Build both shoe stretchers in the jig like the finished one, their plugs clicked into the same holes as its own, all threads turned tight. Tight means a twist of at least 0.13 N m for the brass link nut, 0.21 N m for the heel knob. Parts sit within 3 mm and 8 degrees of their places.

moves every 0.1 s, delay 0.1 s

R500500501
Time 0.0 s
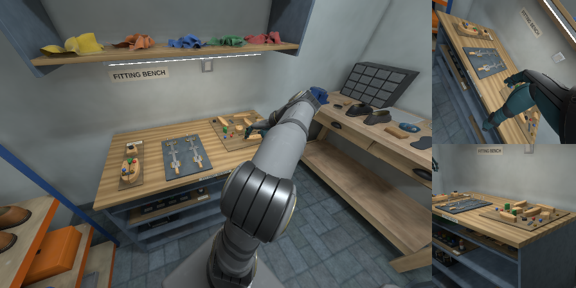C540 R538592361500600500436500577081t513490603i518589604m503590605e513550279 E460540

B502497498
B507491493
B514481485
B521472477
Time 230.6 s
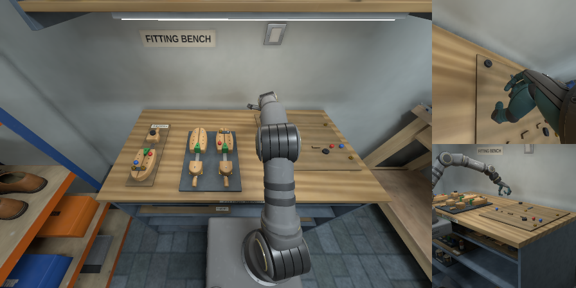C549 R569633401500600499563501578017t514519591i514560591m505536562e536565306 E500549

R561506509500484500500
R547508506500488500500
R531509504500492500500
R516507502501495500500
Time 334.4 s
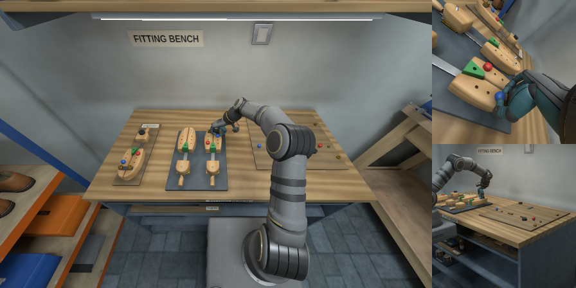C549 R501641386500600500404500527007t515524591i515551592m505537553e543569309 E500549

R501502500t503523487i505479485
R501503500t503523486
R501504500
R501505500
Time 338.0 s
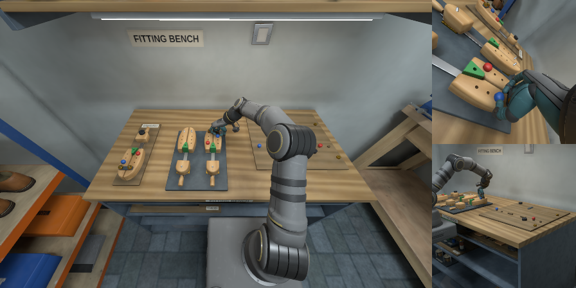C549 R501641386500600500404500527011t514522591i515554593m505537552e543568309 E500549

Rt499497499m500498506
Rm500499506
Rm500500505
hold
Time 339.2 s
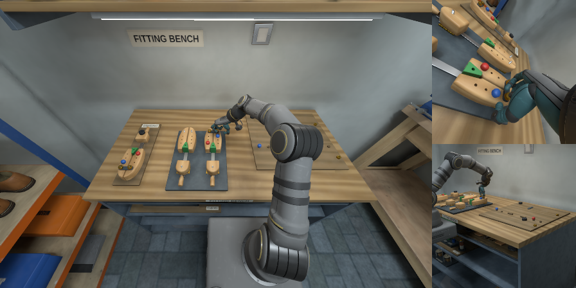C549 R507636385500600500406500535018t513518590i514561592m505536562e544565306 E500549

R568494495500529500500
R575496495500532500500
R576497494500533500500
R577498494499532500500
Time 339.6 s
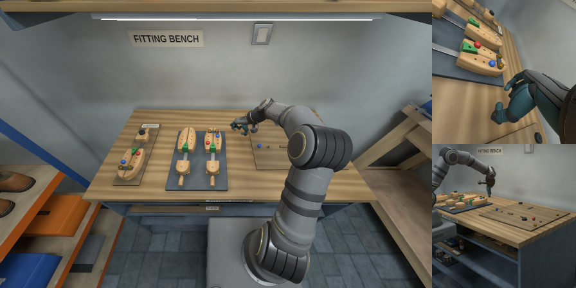C549 R531634383500600500425500566018t513518590i514561592m505536562e549559297 E500549

R576498495499532500500
R576499495500532500500
R576501495500533499500
R577501494500533499500
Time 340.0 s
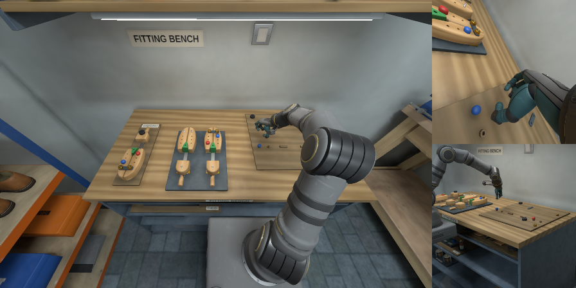C549 R555634382499600500453500588018t513518590i514561592m505536562e552555291 E500549

R576502495500533499500
R576503495500533500500
R576504495500532500500
R576504495500532499500
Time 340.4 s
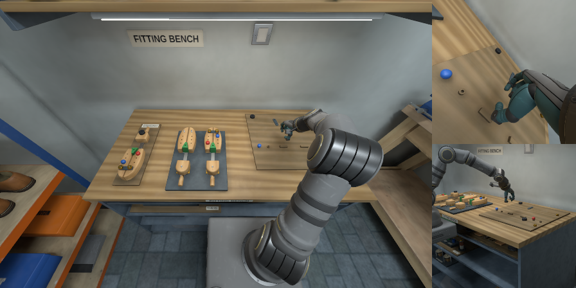C549 R587635379499600500499500600018t513518590i514561592m505536562e556556290 E500549

R576505495500532499500
R575507495500533499500
R574510495500532499500
R568512496500530499500
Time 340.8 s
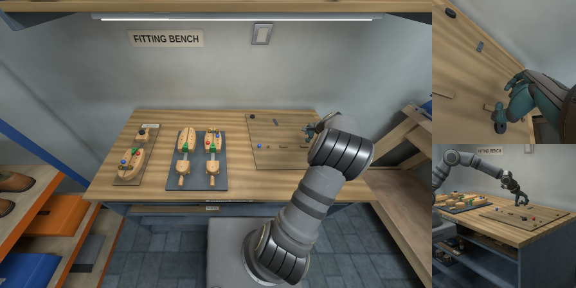C549 R615637377500600500539500592018t513518590i514561592m505536562e560561295 E500549

R558514496500525499500
R542515498500518499500
R526514499500511499500
R512510500
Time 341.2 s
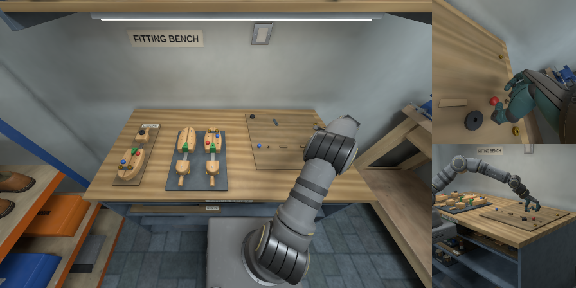C549 R635642375500600500564500577018t513518590i514561592m505536562e564570303 E500549

R504505500500502500500
hold
hold
hold
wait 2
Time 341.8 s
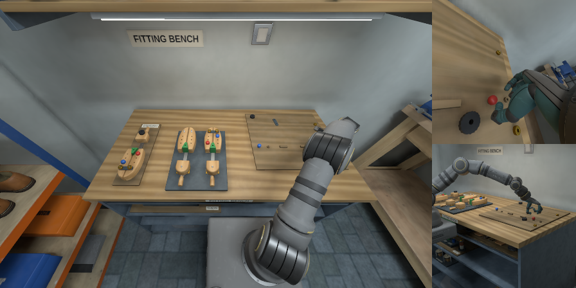C549 R637644375500600500566500575018t513518590i514561592m505536562e566572305 E500549

R499500500
hold
hold
R499500500
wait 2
R500505501
R501510501
R501514501
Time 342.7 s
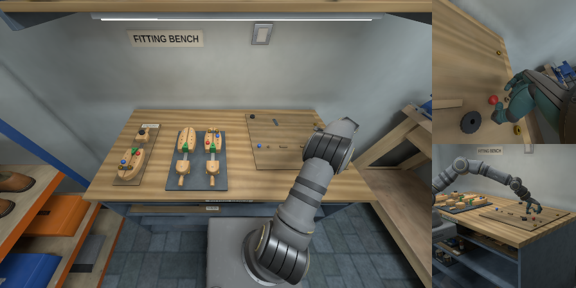C549 R636645375500600500566500575018t513518590i514561592m505536562e566572305 E500549

R500515500
R500513500
R500510500
hold
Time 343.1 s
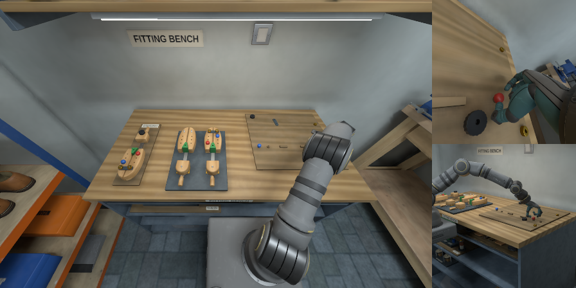C549 R636650376500600500567500575018t513518590i514561592m505536562e567574306 E500549

hold
hold
Rt500502500i500497500
Rt501505500i501495500
Ri501495500
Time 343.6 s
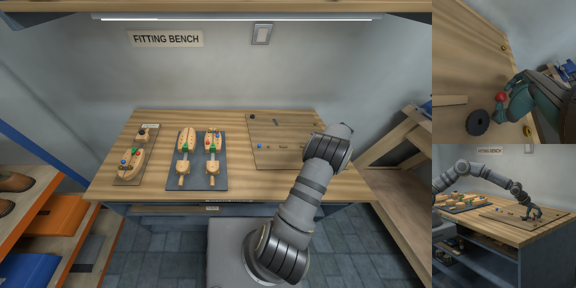C549 R636651376500600500566500575017t514519590i514560592m505536562e567575306 E500549

Ri501495500
Ri500495500
Rt500502500i500495500
Rt500501500i500495500
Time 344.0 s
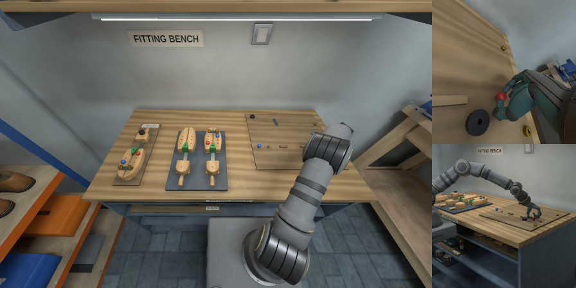C549 R636651376500600500566500575010t514523590i515553592m505536562e567575306 E500549

Rt500499500i500499499
Rt500502499i500497498m500500499
Rt500506498i501495497m500500497
hold
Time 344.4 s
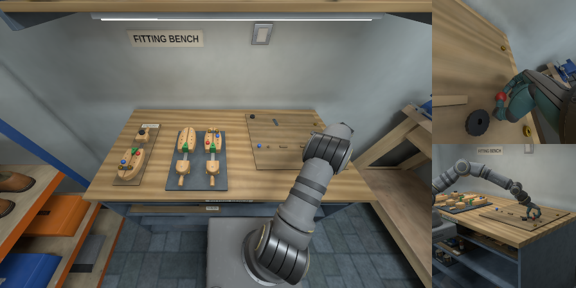C549 R636651376500600500566500575008t514523590i515552591m506536561e567575306 E500549

R500498500t501507497i501493497m500500497
R500495500m500500497
R500490500
R498485500m500500497
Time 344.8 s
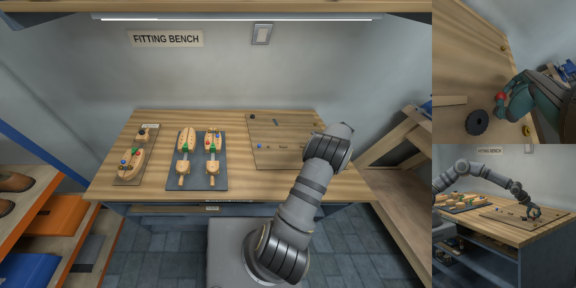C549 R636650375500600500566500575007t515524590i515552592m506537557e567574306 E500549

R488481501500499500500
R475478500499498500500
R457478500498495501500m500500498
R442480500497493502500
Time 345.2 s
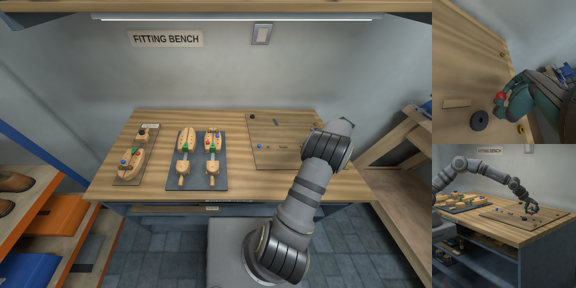C549 R631643376500600499565500576007t515524590i515552592m506537555e563570304 E500549

R432484500497492502500
R427487500496492502500m500501499
R425490500496492502500
R424492500496492501500
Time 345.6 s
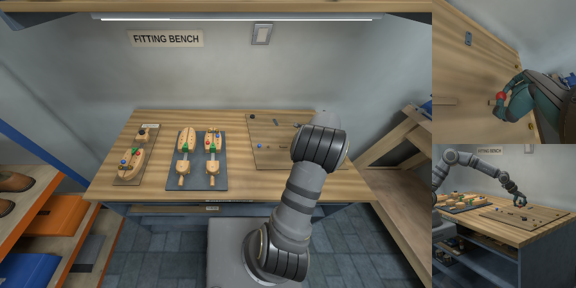C549 R606637376498600496557505582008t515524590i515552592m506537553e551560299 E500549

R425493499497491501500
R424494500498491501500e469488481
R425495500498491501500
R424496500498491500500
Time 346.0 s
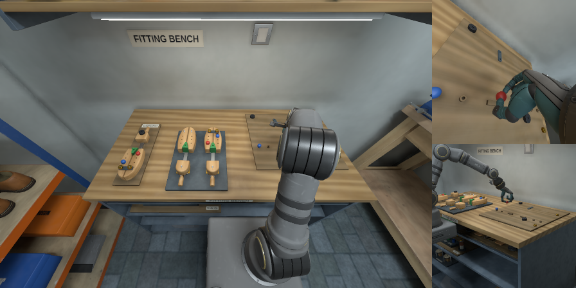C549 R578635375498600493548507587008t515524590i515552592m506538553e539554292 E500549

R425496499498491499500
R424497499499491499500
R424497500499492500500
R424498500500492500500
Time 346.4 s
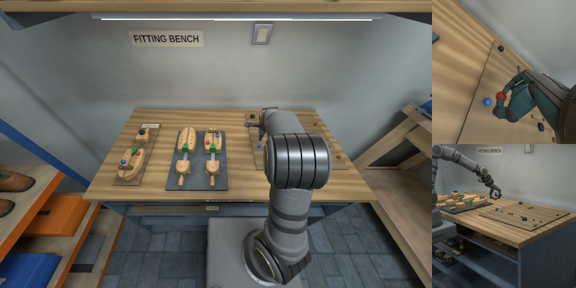C549 R551634375500600491538508592008t515524590i515552592m506538553e531552285 E500549

R425498500500491500500
R425499499501491499500
R425500499501491499500
R425500499501491500500
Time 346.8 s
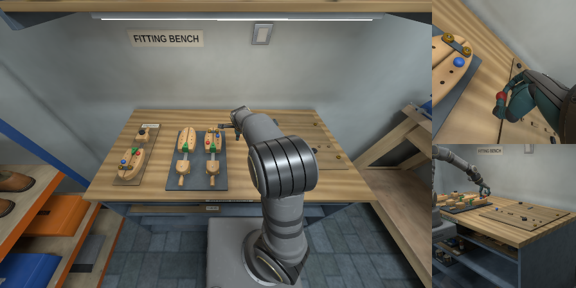C549 R523633375502600491528508596008t515524590i515552592m506538553e524552282 E500549

R425500500502491501500
R425501499502491501500
R425502499503492501500
R425502499503492501500
